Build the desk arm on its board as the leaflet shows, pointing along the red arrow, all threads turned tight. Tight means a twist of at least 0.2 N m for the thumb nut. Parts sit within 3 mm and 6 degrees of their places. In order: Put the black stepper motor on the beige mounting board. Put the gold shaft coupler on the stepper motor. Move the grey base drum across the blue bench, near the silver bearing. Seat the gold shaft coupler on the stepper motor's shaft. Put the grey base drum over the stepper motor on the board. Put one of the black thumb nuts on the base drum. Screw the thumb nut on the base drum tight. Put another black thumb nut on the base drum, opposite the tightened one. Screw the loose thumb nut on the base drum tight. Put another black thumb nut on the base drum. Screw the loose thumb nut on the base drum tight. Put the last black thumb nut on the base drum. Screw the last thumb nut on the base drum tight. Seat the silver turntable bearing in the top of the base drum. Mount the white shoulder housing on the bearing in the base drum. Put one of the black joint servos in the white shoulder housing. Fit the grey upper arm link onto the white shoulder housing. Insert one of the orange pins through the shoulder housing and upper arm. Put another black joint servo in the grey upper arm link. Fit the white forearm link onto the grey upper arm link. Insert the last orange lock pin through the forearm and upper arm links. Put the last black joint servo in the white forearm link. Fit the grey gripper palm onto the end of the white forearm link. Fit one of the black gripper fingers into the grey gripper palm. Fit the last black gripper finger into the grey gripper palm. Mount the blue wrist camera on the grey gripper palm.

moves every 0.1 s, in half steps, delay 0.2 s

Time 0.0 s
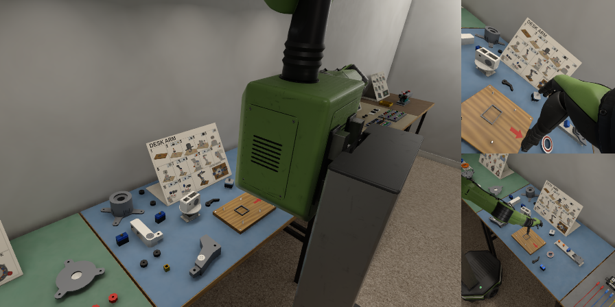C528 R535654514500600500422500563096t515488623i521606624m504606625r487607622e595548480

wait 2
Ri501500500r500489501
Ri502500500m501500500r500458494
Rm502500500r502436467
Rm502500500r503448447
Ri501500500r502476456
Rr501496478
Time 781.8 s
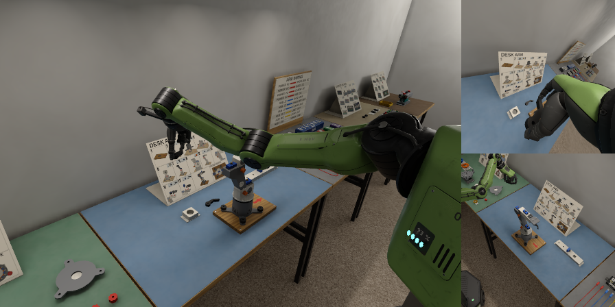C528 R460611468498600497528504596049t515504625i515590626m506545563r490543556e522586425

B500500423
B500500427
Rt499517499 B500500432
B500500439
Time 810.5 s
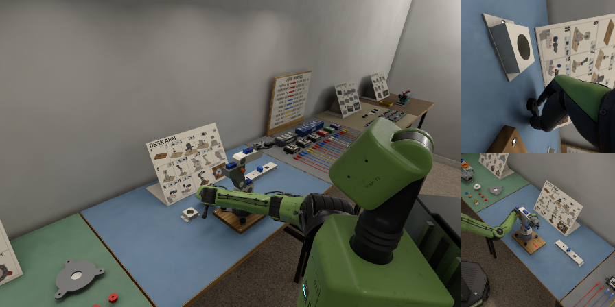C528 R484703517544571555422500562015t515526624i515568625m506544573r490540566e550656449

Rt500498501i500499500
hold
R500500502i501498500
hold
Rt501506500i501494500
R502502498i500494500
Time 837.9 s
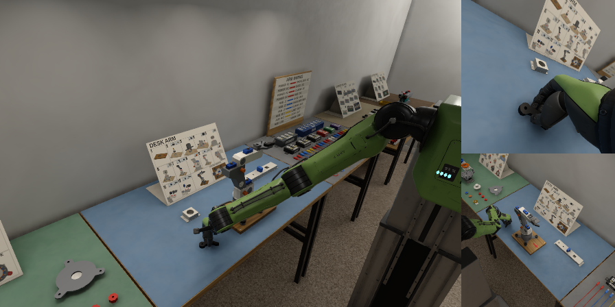C528 R485702453500600501473499596009t515531625i525556626m506556626r490540566e558626448

Rt502519494i498492497m499493496
Rt502517495r500500497
Ri498491497r500500497
Rm500493497
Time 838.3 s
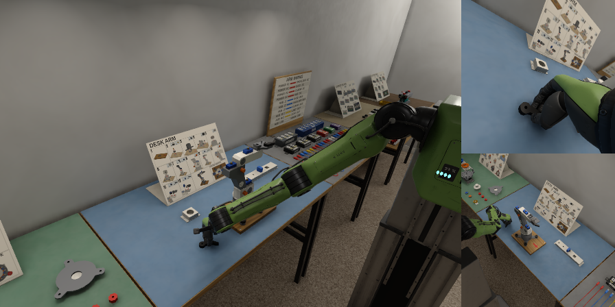C528 R485702453500600501473499596007t515534624i524556625m506556625r490540564e558626448

Rr500500497
R500496498
R496482494502500500500r500501497
R491466487502498500500
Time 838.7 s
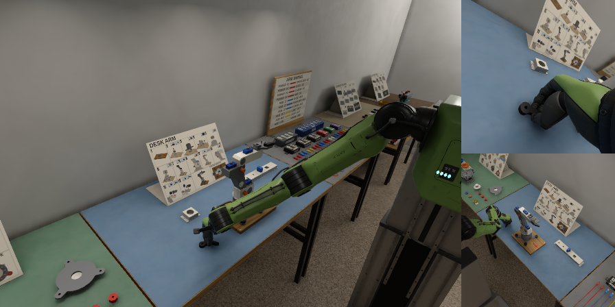C528 R485702453500600501473499596007t515534624i524556626m506556625r490540560e558626448

R478454468500492498500
R465448448496484498500r500501498
R454440433494478498500
R453434431492476497500
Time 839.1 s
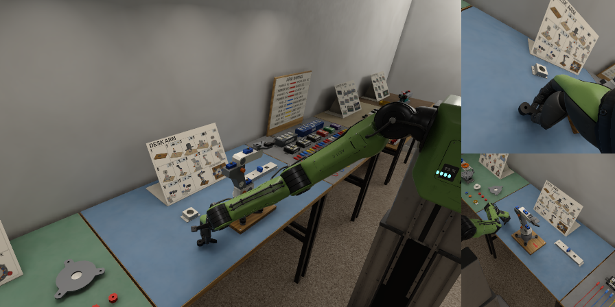C528 R483696450500600502471498596007t515534624i524556626m507556625r490541558e558625448

R453426429492474497500r500501499
R455424431494474498500
R456420433494474500500
R458418435494472500500
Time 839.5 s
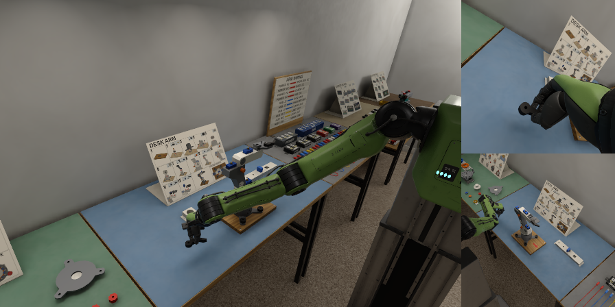C528 R473681434503600497453504588007t515534624i524556626m507556625r490543556e553621443

R460414437496472502500
R462412439496472502500
R466408444496472502500
R468406446498472504500
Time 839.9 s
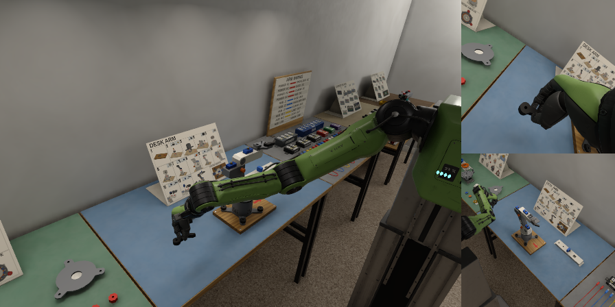C528 R464664421503600494437507577007t515534624i524556626m507556625r490543556e547616437

R471404450498472504500
R473402454498472506500
R477398456500472506500
R479398460500472506500
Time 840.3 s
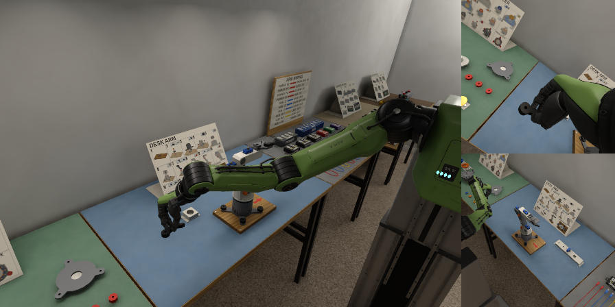C528 R459647411503600493424507565007t515534624i524556626m507556625r490543556e542610432

R482396465502474506500
R486400467501474508500
R490410473501476508500
R493428481502482506500
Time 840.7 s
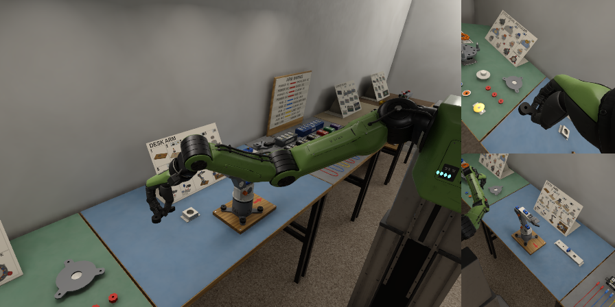C528 R454624402500600493412503547007t515534624i524556626m507556625r490543556e538602427

R497458490
R498486496500496502500
hold
hold
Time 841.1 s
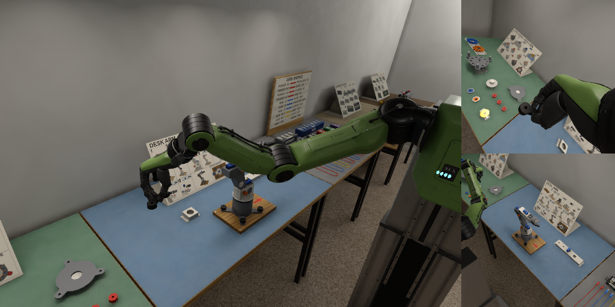C528 R452611399496600494407499538007t515534624i524556626m507556625r490543556e535597425

hold
hold
hold
R502500500
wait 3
B498500499
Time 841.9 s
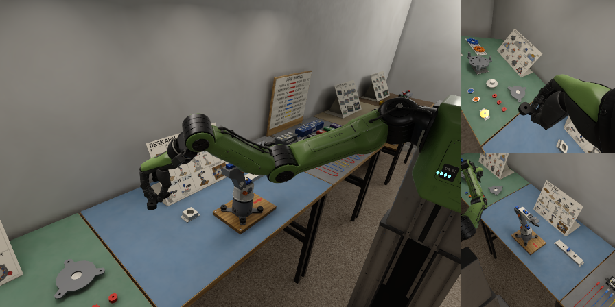C528 R452612399496600494407499537007t515534624i524556626m507556625r490543556e535597425

B491500497
B482500492
B471500487
B462501481
B453501478
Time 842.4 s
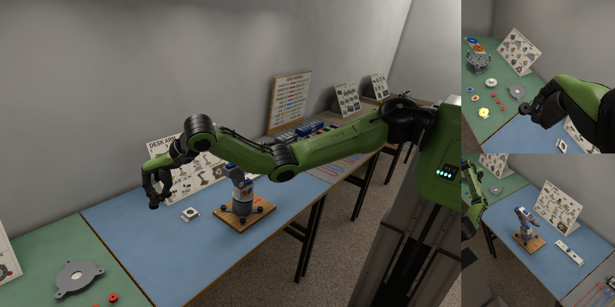C528 R454612402496600495407499538007t515534624i524556626m507556625r490543556e538597428

B446502476
B439502475
R502498502500500500500 B434502472
B430502472
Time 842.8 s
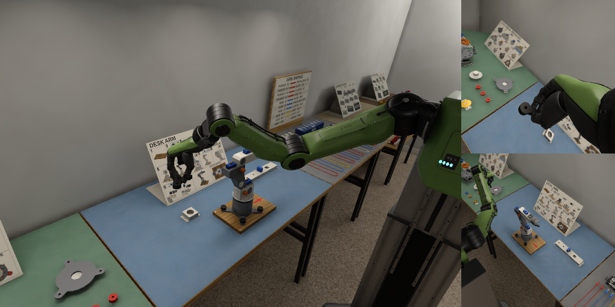C528 R467612427496600495410499543007t515534624i524556626m507556625r490543556e551597447

B427502471
B426502471
B427502471
B429502471
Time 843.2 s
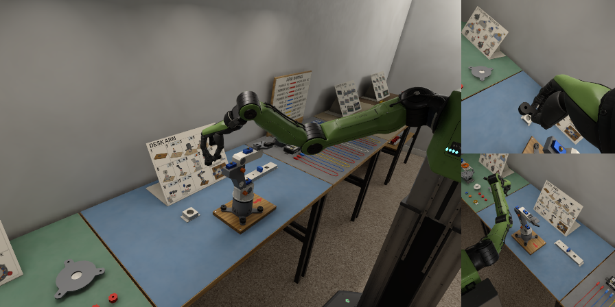C528 R488612462496600495413499550007t515534624i524556626m507556625r490543556e574597476

B432502473
B437502475
B443502478
B451501481
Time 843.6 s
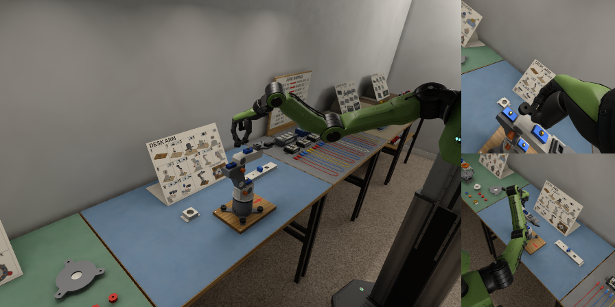C528 R514611496495600495418499557007t515534624i524556626m507556625r490543556e600597503

R498502494 B458501485
B467501488
B477501491
B488501496
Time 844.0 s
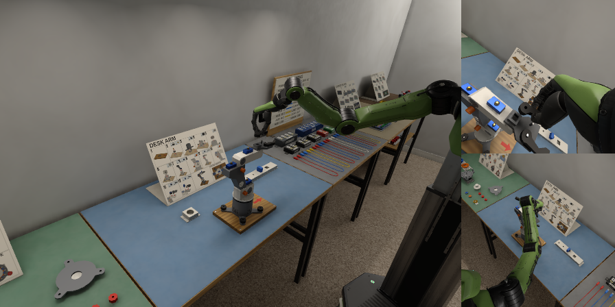C528 R534611519495600495421499562007t515534624i524556626m507556625r490543556e620597521

hold
hold
hold
hold
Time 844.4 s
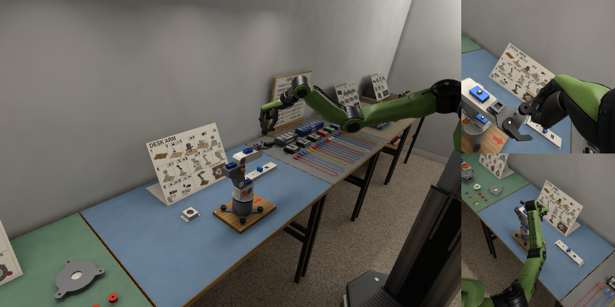C528 R540611526494600495422499563007t515534624i524556626m507556625r490543556e627597526

hold
R502498502
hold
hold
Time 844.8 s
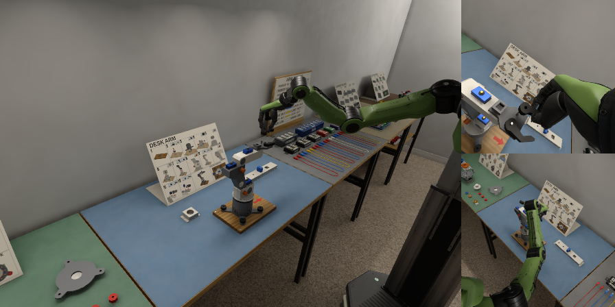C528 R540612525495600496422499563007t515534624i524556626m507556625r490543556e627597526

hold
hold
R500510498498504500500 B500500500
R498520496496506502500
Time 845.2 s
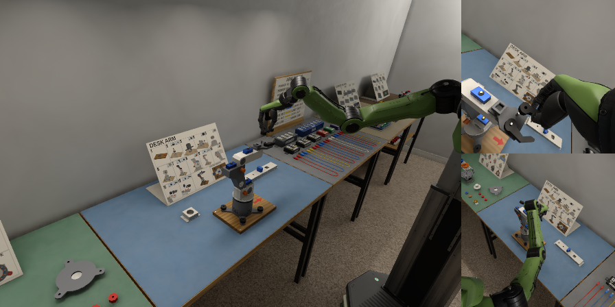C528 R539612526495600496422499563007t515534624i524556626m507556625r490543556e627597526

R496528496
R498524498
R500516498500500500500
hold
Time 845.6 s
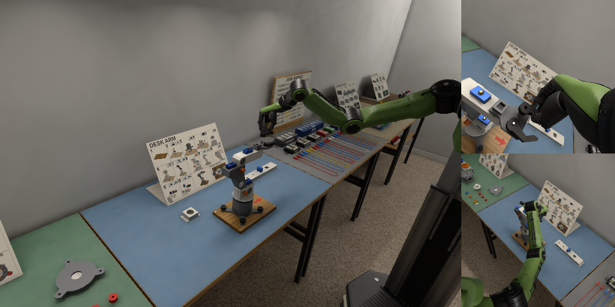C528 R539615525494600494424499565007t515534624i524556626m507556625r490543556e627599525

hold
hold
hold
hold
hold
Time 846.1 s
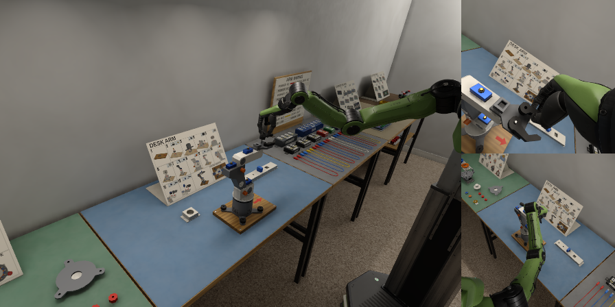C528 R539617525494600494424499565007t515534624i524556626m507556625r490543556e628600525

R500500500
R500502500
R500504500
R500506500
R500506498
R500506498
R500506500
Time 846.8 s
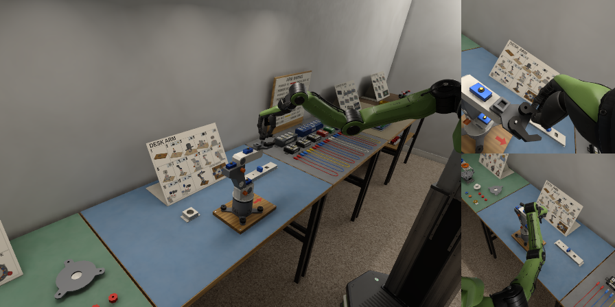C528 R539618525494600494424499565007t515534624i524556626m507556625r490543556e628600525

R500506500
R500506500
R500508498
R500508498
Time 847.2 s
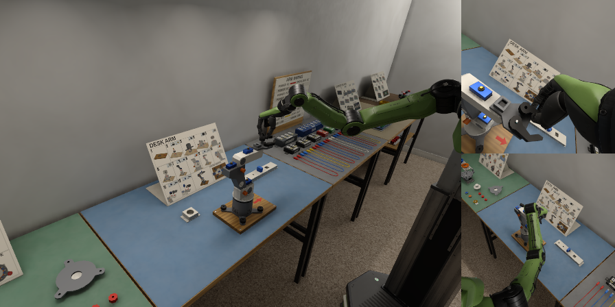C528 R539619525494600494424499565007t515534624i524556626m507556625r490543556e628600525

R500508500
R500508500
R500508500
R500506498
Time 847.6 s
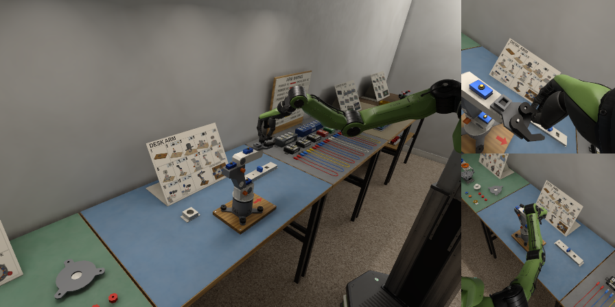C528 R539621525494600494424499565007t515534624i524556626m507556625r490543556e628601525

hold
hold
R502500500
hold
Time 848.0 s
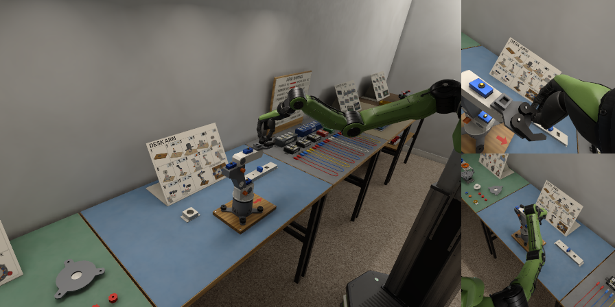C528 R539622525494600494424499565007t515534624i524556626m507556625r490543556e629601525

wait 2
Rt501508498i499496499m499497499
Rt501500500i500499500m500499500
Rt500499500i500501500m500501500
Rt500497500i500503500m500503500
Rt500497500i500504500m500504500
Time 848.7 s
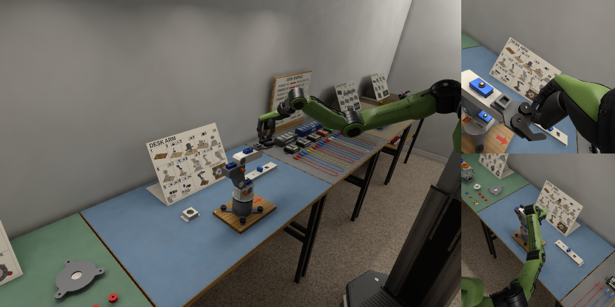C528 R539622525494600494424499565009t515532624i524556626m506556626r490543556e629602525

Rt500496500i500507500m500507500r500499502
Rt500498500m500505500r500499505
Rt500501500r500499505
R500500500r500499505
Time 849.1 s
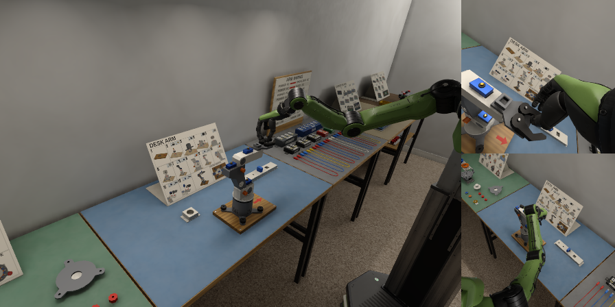C528 R539622525494600494424499565018t515529624i524562626m506562625r490542557e629602525

Rt500501500r500499505
R500492500r500499505
R502480500
R504470498
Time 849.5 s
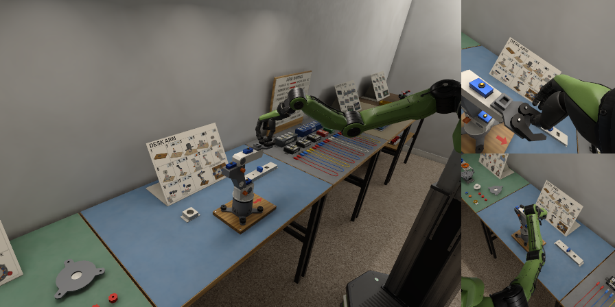C528 R539622525494600494424499565019t515530624i524564626m506564625r490541563e629602525

R507466492500498500500
R512464477502492504500
R521468455505484508500
R534478436509476511500
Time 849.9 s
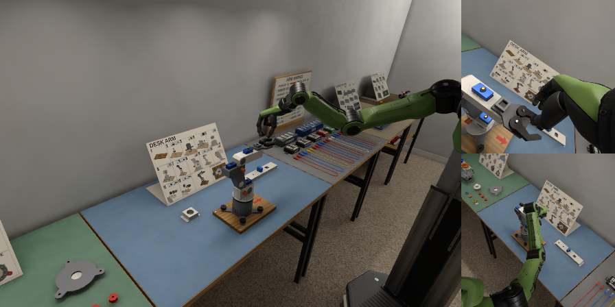C528 R539617524494600494424499565019t515530624i524564626m506564625r490541566e628600525

R545490425509472511500
R553514425509470509500
R554546436510472505500
R549566451508478499500
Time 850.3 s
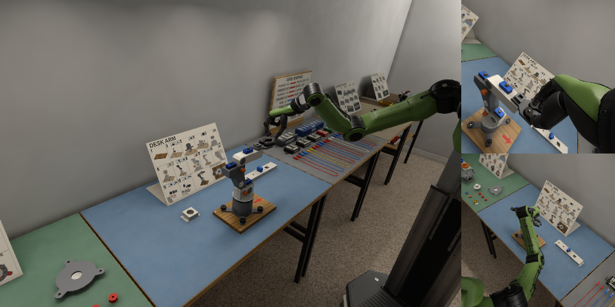C528 R547612511487599499414489550019t515530624i524564626m506564625r490541566e631606525

R540570465504484496500
R528552476502488496500
R515528487
R502506494500498498500
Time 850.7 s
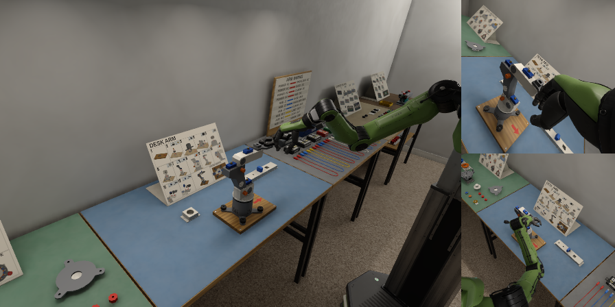C528 R556625503487599502408487536019t515530624i524564626m506564625r490541566e640618525

hold
hold
Rt500499500i499502500
Rt500490502i499512502m499493494
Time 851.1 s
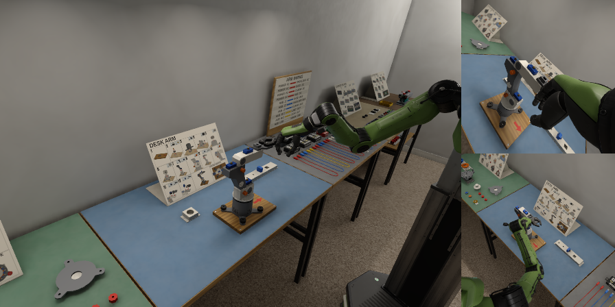C528 R557627501488599502407488535019t515530624i524564626m506564625r490541566e641620525

Rt500476502i496527502m499481476
Rt500465500i496535499m499482462
Rt500468497i493529496m501490460
Rt500479496i494516495
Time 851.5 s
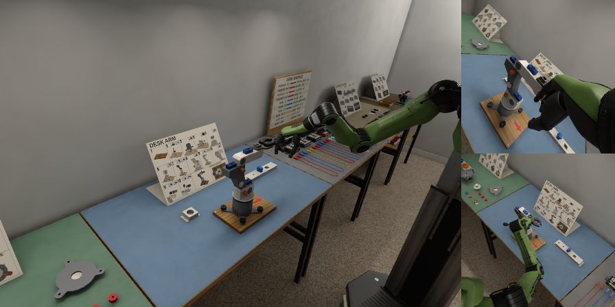C528 R557627501488599502407488535030t515520626i523577628m505555617r490541566e641620525

Rm501500488
R502500500m500499495
Rm500499497
hold
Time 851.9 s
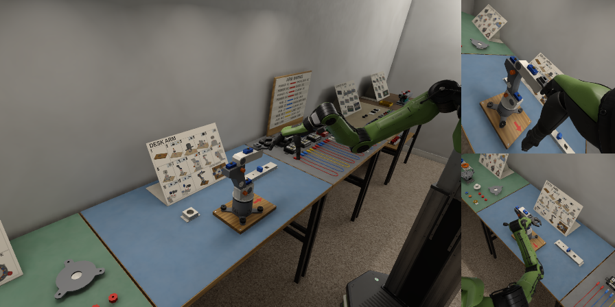C528 R557627501488599502407488535072t515488623i515605623m506544577r490541566e641620525

hold
hold
R510520497502496498500t500510502i500488502
R521544491502494498500t500517502i500481502
R529570490502490494500t500516501
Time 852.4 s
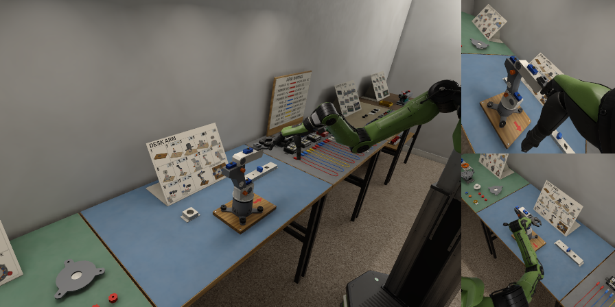C528 R557627501488599502407488535072t515488623i515606623m506544575r490541566e641620525

R529586490503490492500t500511500i500487500
R519598493503490492500t500510499i500489500
R506606496501492492500t500507500i500495500
R492606503501494492500t500506500i500496500
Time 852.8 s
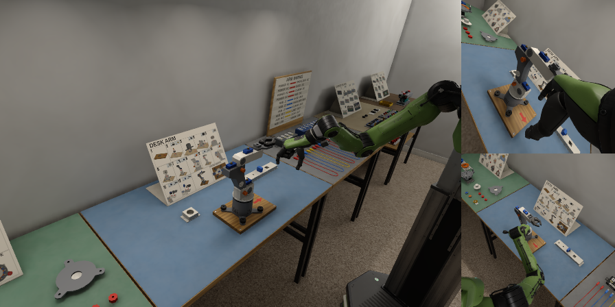C528 R562639500491599504405490529045t515505625i515586625m506544575r490541566e648625526

R481604507499496492500t500504500i500498500
R475600512498498494500t500503500
R473594514498500496500t501500500i500498500
R475580516498500496500t501506500i501492500m500500498r500500499
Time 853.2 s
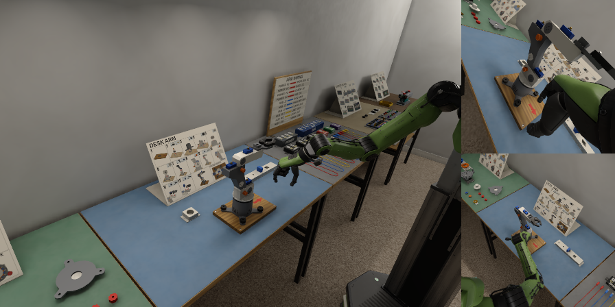C528 R561664501497600504403496525033t515513624i515579625m506544575r490541566e652629525

R479562513498502498500t500502500i500497500m500500499r500499500
R489536509i500502500
Rm500500501r500500501
Rt500499500
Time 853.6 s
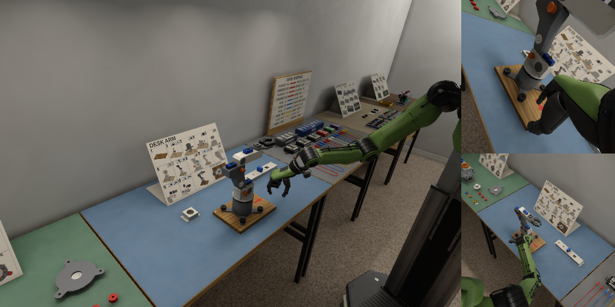C528 R557679503501600502403500525027t515517624i516574625m506544573r490540566e651629522

hold
R500498500500500500500
R498500500
B502500497
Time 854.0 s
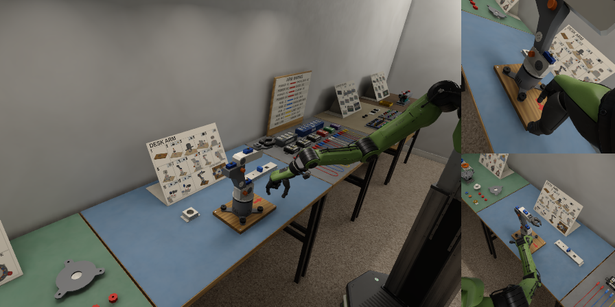C528 R557680504500600502403499525030t515516624i515578625m506544574r490540566e651629521

B508500487
B517500472
R498502502 B526499457
B534498444
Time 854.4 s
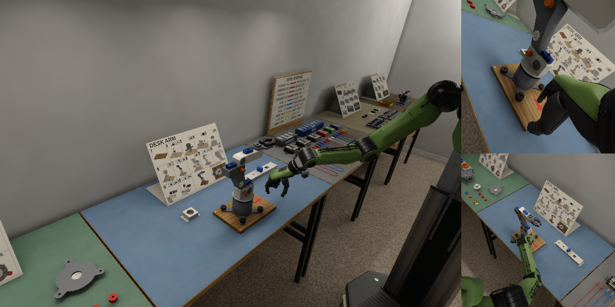C528 R556679507500600502404499527031t515515624i515578625m506544574r490540566e650629522

R498502502 B540498434
B545497428
B548497423
R500502502 B549496421
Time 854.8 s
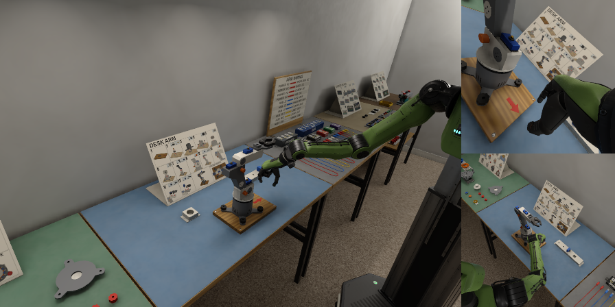C528 R549679530500600502409499542031t515515624i515578625m506544574r490540566e646629529

R500502502500500500500 B547496423
B545497427
B541497436
B534498446
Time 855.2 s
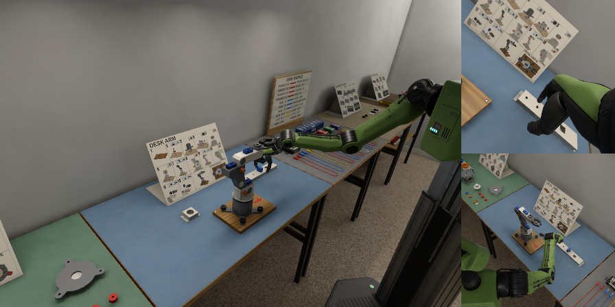C528 R547680563501600502421499562031t515515624i515578625m506544574r490540566e641629541

R500498498 B526498457
B518499473
R502496498 B509499487
R500496496
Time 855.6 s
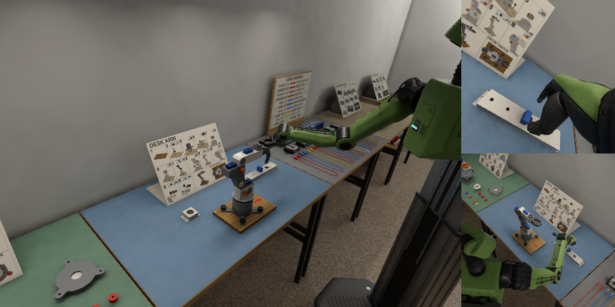C528 R549680585501600502431499573031t515515624i515578625m506544574r490540566e639629549

hold
hold
R500500500500500500500
R500502502
